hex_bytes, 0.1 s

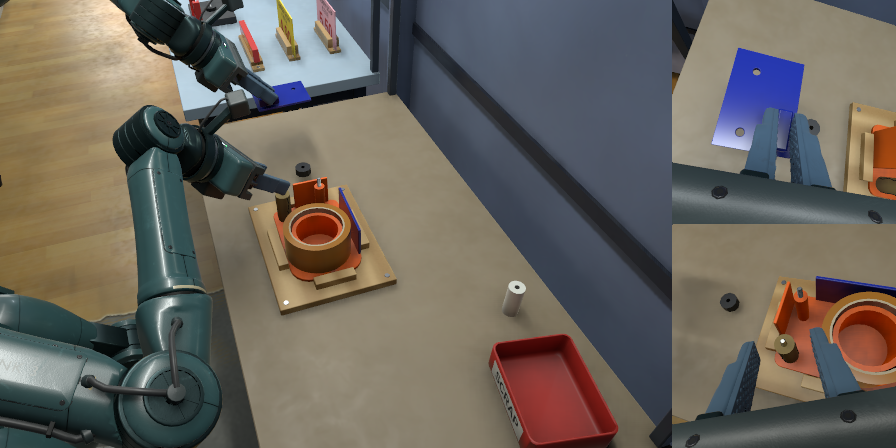R -113 503 620, 53 69 49, 68 0 -73, 44. L -129 479 813, 65 73 20, 32 -2 -95, 12. Base. Camera 617, -2 69 72, 100 3 0

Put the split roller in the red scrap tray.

7C67F6867800800800AC2800800800800800800FFF800800800
